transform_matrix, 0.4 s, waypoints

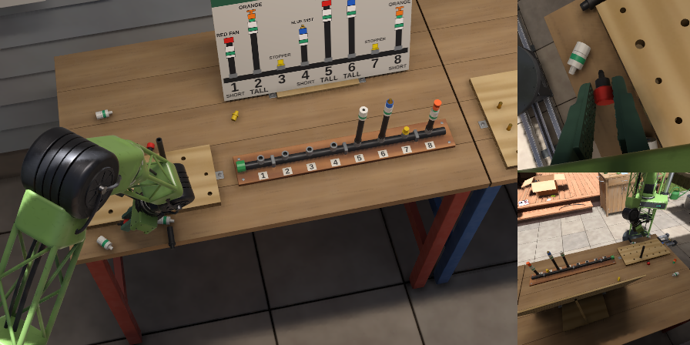R 744 48 53, -22 54 -81, 92 39 1, 19. Base. Camera 136 -607 1736, 45 21 -87, 40 -92 -1
matrix: -0.324 0.921 -0.216 0.744 0.746 0.389 0.540 0.048 0.581 0.014 -0.814 0.053; gripper: 0.019
base: 0.000 0.000 0.000

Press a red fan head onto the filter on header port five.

matrix: -0.520 0.848 -0.101 0.839 0.772 0.517 0.370 -0.044 0.366 0.114 -0.924 0.091; gripper: 0.000
